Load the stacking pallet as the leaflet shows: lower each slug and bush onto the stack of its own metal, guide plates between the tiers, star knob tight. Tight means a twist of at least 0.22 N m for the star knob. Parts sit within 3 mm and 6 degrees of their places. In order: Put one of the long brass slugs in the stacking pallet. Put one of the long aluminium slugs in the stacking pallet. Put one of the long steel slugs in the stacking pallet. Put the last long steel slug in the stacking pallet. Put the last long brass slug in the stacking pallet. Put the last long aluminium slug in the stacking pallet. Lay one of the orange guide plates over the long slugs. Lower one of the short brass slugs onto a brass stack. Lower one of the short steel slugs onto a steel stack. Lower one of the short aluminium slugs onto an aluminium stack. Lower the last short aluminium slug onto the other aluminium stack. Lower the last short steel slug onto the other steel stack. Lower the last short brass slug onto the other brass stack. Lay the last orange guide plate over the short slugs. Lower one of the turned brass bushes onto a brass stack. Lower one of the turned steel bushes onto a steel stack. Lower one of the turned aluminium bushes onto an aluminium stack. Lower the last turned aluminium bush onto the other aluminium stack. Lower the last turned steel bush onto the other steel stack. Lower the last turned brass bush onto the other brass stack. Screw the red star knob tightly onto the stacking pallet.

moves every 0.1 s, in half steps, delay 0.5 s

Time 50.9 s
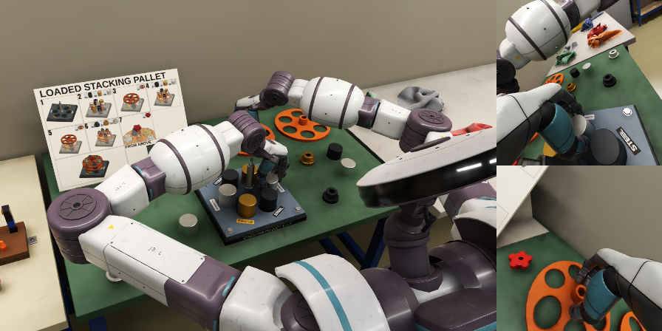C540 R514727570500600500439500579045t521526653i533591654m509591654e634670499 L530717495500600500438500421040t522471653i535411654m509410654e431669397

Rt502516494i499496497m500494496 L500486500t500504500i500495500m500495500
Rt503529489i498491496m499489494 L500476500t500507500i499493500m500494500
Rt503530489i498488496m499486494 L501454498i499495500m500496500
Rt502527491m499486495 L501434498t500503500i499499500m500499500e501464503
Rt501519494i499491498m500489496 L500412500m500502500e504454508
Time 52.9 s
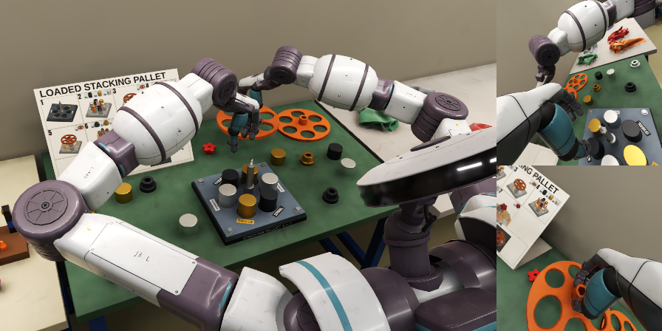C540 R515697553499600501439499579022t522539652i534579654m509582654e641656499 L501683492501600500454500411054t521479653i534405654m509405654e424655380

R502456400497502498500 L398544490500480500500e489514447
R503460398 L397544492500480500500
R502468396 L397542492500482500500
R502476396 L398540490502482501500
R503490398 L398542490501480503500
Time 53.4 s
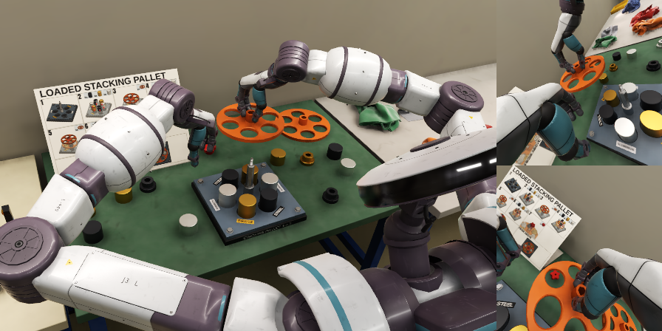C540 R515683528499600501439499580022t522538653i534579654m508582654e646647497 L474694490500600500472500404054t521479653i534405654m509405654e419660363

R503502406 L398542490501480503500e497506469
R502512422e488490499 L405540492500482500500e498504474
R502516443 L413538493500484500500e498506477
R499516468 L434532494501486503500
R499518487 L455526496501490503500
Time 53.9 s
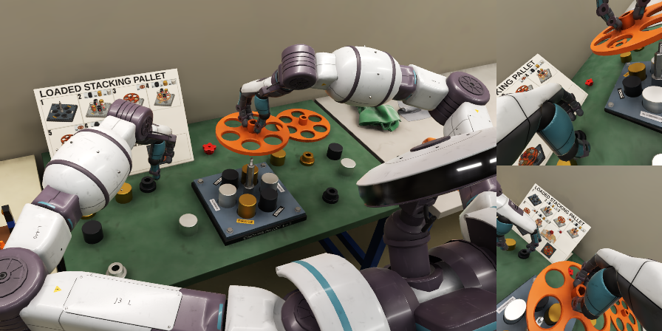C540 R516676500499600500440499580021t522538653i534579654m508582654e645641497 L446706487500600500489500401054t521479653i534405654m509405654e417665351

R499510497500500500500 L477520499
R501504498m500483492 L493518500
L501510498
hold
R500498500
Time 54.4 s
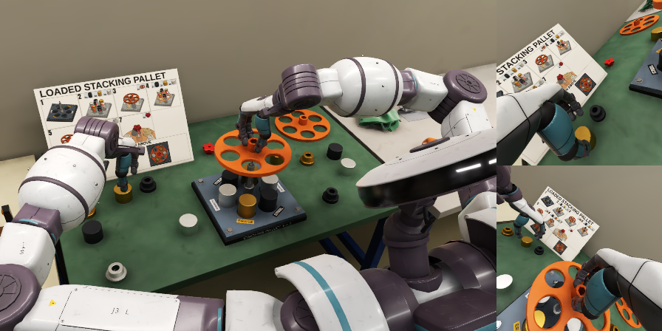C540 R516680487500600500440500580021t522538653i534579654m508582654e643640497 L425715485500600500503500400054t521479653i534405654m509405654e416666346

hold
hold
hold
L500502500t500504500i500496500m500496500
R498500499 L500506500
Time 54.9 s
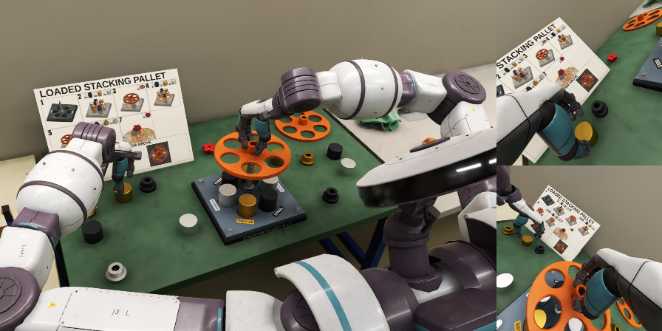C540 R516681487500600500440500580021t522538653i534579654m508582654e643641497 L424718485500600500504500400054t521479653i534405654m509405654e416667345

R498502499 L498510499
R498506499 L498510499
R500508500 L498508499
R500508500 L501508498
R500508500 L501510498
R501510498 L500510500
R501510498 L500510500
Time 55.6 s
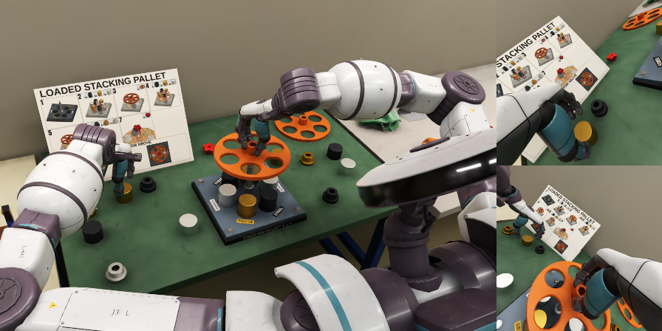C540 R516682487500600500440500580021t522538653i534579654m508582654e643641497 L424720485500600500504500400061t521483653i534401654m509401654e416668345

R500508500 L500510500
R500506500 L500510500
R500508500 L500510500
R500508500 L501510498
R500508500 L501508498
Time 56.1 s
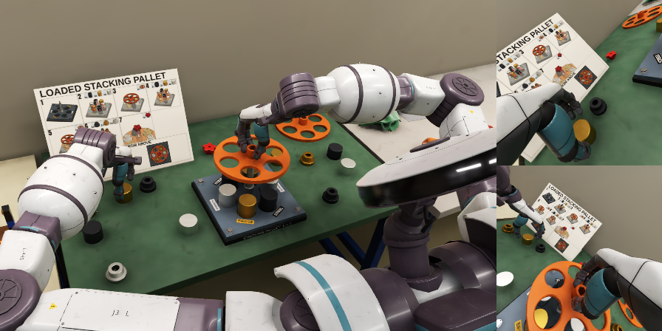C540 R516685487500600500440500580021t522538653i534579654m508582654e643643497 L424722485500600500504500400061t521483653i534401654m509401654e416668345

R500508500 L500506500
R500508500
R500508500
R500508500
R500508500
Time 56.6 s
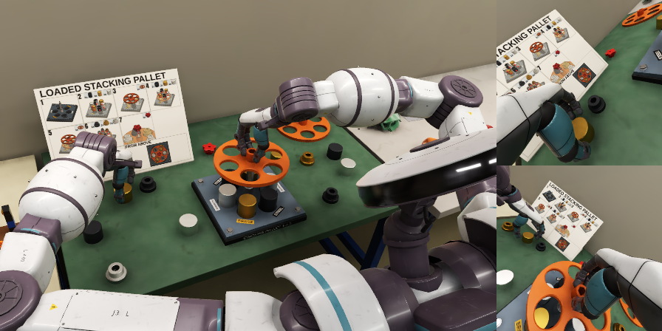C540 R516688487500600500440500580021t522538653i534579654m508582654e643645497 L424725485500600500503500400061t521483653i534401654m509401654e416669345

R500508500
R500506500
hold
hold
hold
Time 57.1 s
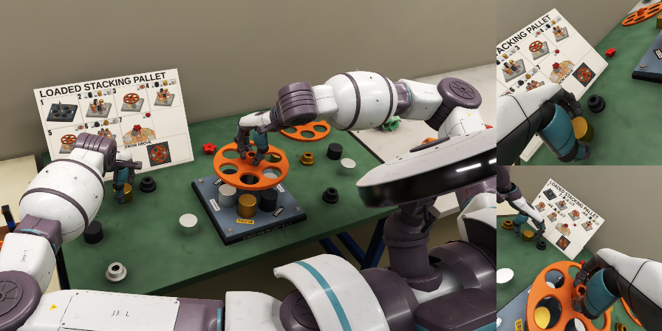C540 R516691487500600500440500580021t522538653i534578654m508582654e643646498 L424725485500600500503500400061t521483653i534401654m509401654e416669345

R500508500
R500518500
R500530500
R500536500
R500540500
R500540500e502516501
